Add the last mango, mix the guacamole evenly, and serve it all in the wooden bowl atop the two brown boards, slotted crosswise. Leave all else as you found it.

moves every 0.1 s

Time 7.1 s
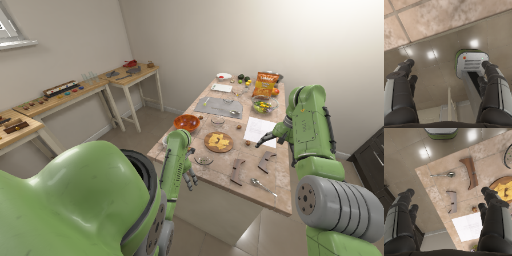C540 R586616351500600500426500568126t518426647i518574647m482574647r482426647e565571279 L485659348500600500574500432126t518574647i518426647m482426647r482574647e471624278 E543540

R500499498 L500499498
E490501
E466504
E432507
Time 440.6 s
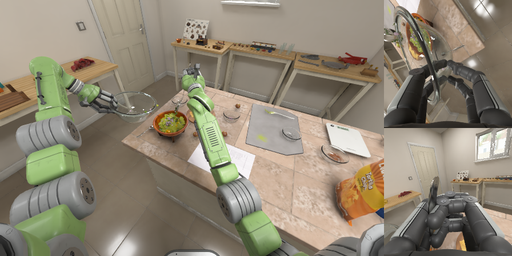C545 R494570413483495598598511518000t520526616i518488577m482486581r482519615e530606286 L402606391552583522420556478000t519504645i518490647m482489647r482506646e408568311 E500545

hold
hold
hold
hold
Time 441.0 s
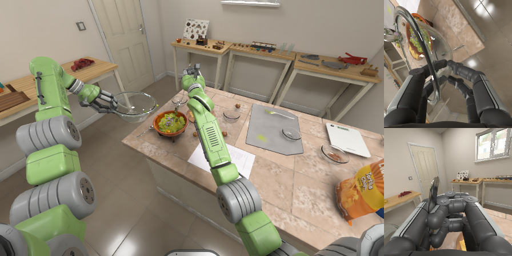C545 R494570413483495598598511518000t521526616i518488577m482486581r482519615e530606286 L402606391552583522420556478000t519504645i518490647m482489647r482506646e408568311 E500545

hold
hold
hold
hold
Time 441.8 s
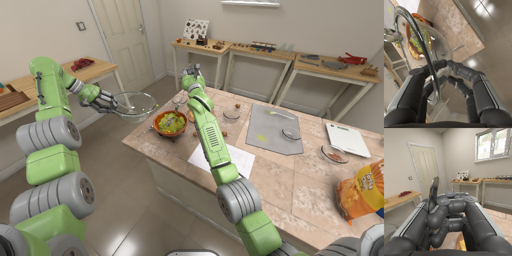C545 R494570413483495598598511518000t520526616i518488577m482486581r482519615e530606286 L402606391552583522420556478000t519504645i518490647m482489647r482506646e408568311 E500545

hold
hold
hold
hold
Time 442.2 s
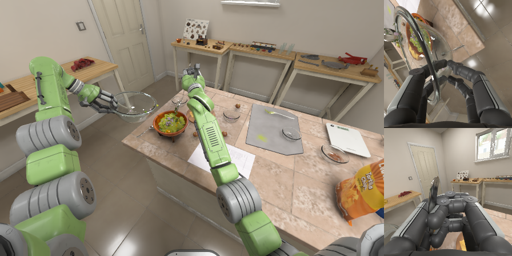C545 R494570413483495598598511518000t521526616i518488577m482486581r482519615e530606286 L402606391552583522420556478000t519504645i518490647m482489647r482506646e408568311 E500545

hold
hold
hold
hold
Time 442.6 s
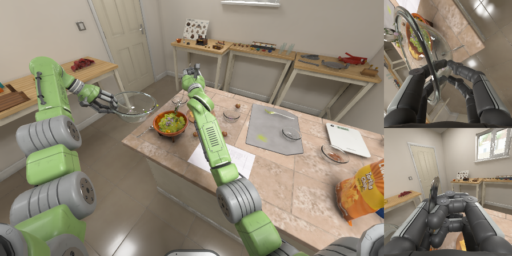C545 R494570413483495598598511518000t520526616i518488577m482486581r482519615e530606286 L402606391552583522420556478000t519504645i518490647m482489647r482506646e408568311 E500545

hold
hold
hold
hold
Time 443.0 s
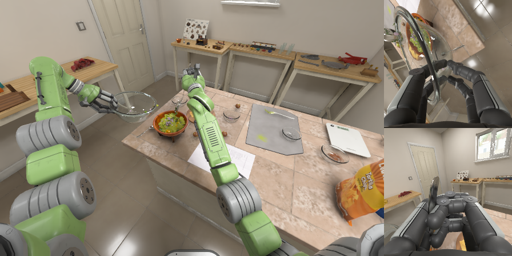C545 R494570413483495598598511518000t520526616i518488577m482486581r482519615e530606286 L402606391552583522420556478000t519504645i518490647m482489647r482506646e408568311 E500545

Lt500474482i500544466
hold
hold
hold
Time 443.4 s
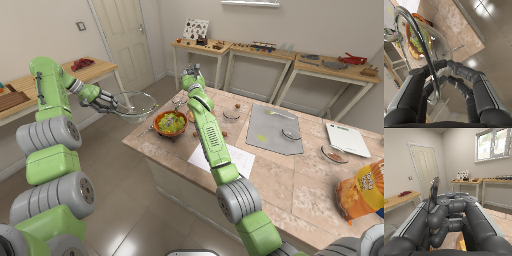C545 R494570413483495598598511518000t521526616i518488577m482486581r482519615e530606286 L402606391552583522420556478000t519504645i518490647m482489647r482506646e408568311 E500545

hold
hold
hold
hold
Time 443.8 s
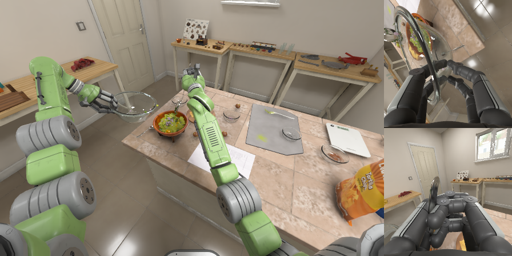C545 R494570413483495598598511518000t520526616i518488577m482486581r482519615e530606286 L402606391552583522420556478000t519504645i518490647m482489647r482506646e408568311 E500545

hold
hold
hold
hold
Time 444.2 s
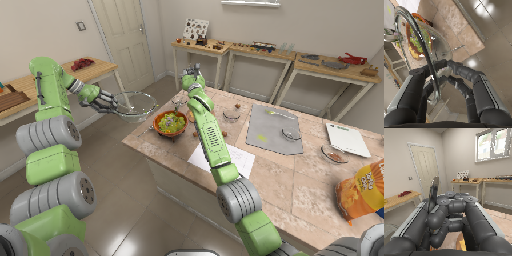C545 R494570413483495598598511518000t520526616i518488577m482486581r482519615e530606286 L402606391552583522420556478000t519504645i518490647m482489647r482506646e408568311 E500545

hold
hold
hold
hold
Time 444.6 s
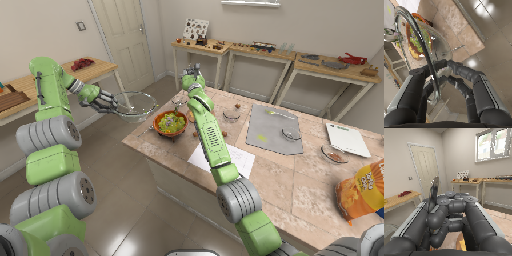C545 R494570413483495598598511518000t521526616i518488577m482486581r482519615e530606286 L402606391552583522420556478000t519504645i518490647m482489647r482506646e408568311 E500545

hold
hold
hold
hold
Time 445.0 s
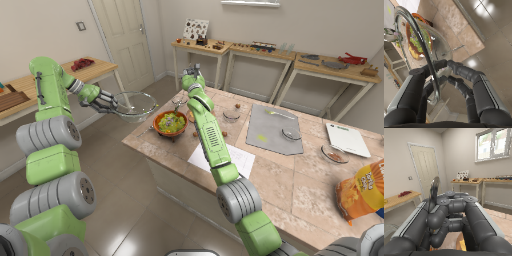C545 R494570413483495598598511518000t520526616i518488577m482486581r482519615e530606286 L402606391552583522420556478000t519504645i518490647m482489647r482506646e408568311 E500545

hold
hold
hold
hold
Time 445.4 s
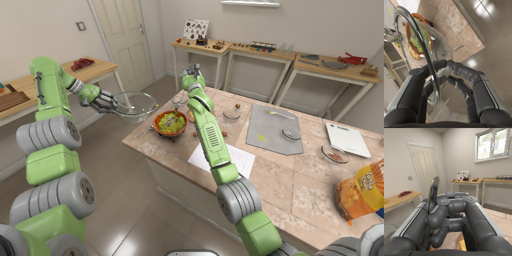C545 R494570413483495598598511518000t520526616i518488577m482486581r482519615e530606286 L402606391552583522420556478000t519504645i518490647m482489647r482506646e408568311 E500545

hold
hold
hold
hold
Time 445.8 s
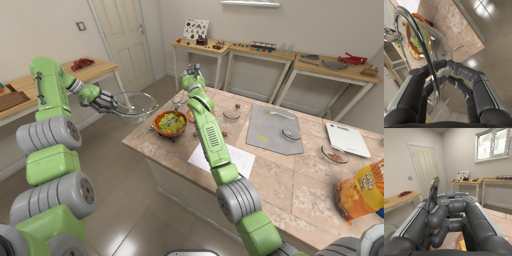C545 R494570413483495598598511518000t521526616i518488577m482486581r482519615e530606286 L402606391552583522420556478000t519504645i518490647m482489647r482506646e408568311 E500545

R496492497500499500500e498491501
R489485496501498500500e495488504
R482476495502497500500
R476473495502496500500 Lt499474483i500544465m500545459r500468481
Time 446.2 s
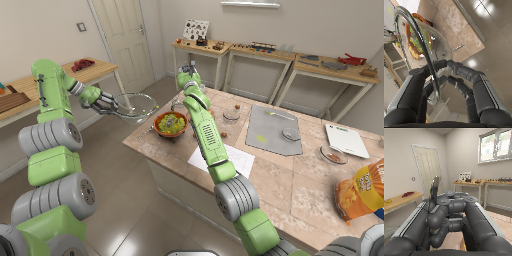C545 R487565413479494598597510521000t520526616i518488577m482486581r482519615e528604287 L402608391552583522420556478000t519504645i518490647m482489647r482506646e408570311 E500545

R474469495502496501500
R474473495502496501500
R475478495
R475485496501498500500
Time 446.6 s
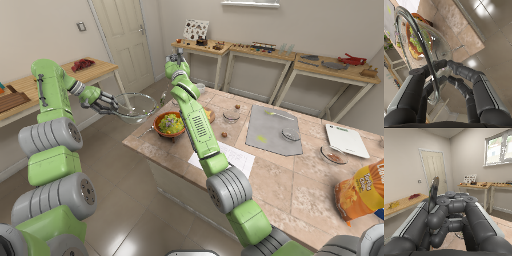C545 R475554411475491596596511526000t520526616i518488577m482486581r482519615e523598290 L402608391552583522420556478000t519504645i518490647m482489647r482506646e409570310 E500545

R477491496
R481495496
R489502497
R498509498
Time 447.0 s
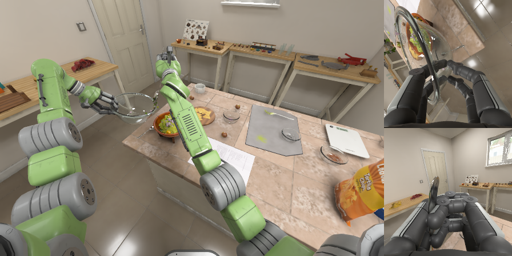C545 R468555411474491596596510527000t521526616i518488577m482486581r482519615e519596291 L402608391552583522420556478000t519504645i518490647m482489647r482506646e409570310 E500545

R503512498
R506511498 L503496496
R507511498
R508514498
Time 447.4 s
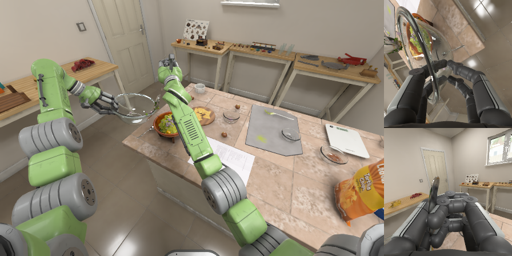C545 R469560411474491596596510527000t520526616i518488577m482486581r482519615e520600290 L402608391552583522420556478000t519504645i518490647m482489647r482506646e409570310 E500545

R515515499500500499500
R524514499500500497500
R531513500500500496500
R534514500500500496500
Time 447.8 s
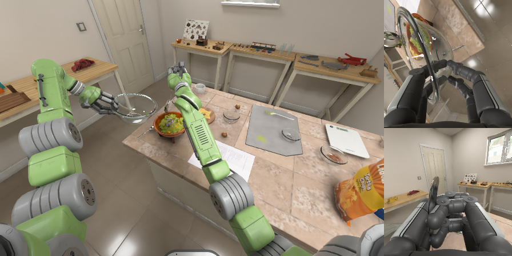C545 R480567412474492596596506527000t520526616i518488577m482486581r482519615e525604288 L402608391552583522420556478000t519504645i518490647m482489647r482506646e409570310 E500545

R529517501500500496500
R522521501501500496500
R513524500
R507524499500501499500
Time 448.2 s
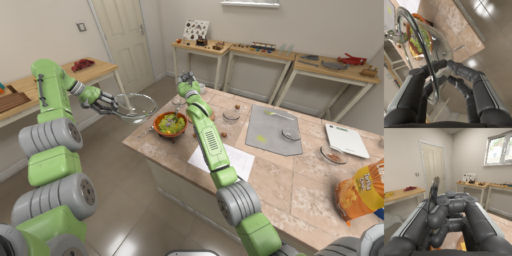C545 R487577413473493596596501527000t521526616i518488577m482486581r482519615e530608285 L402608391552583522420556478000t519504645i518490647m482489647r482506646e408570310 E500545

R502522499
R498520498500500500500
R491514499500500503500
R486508502500500506500
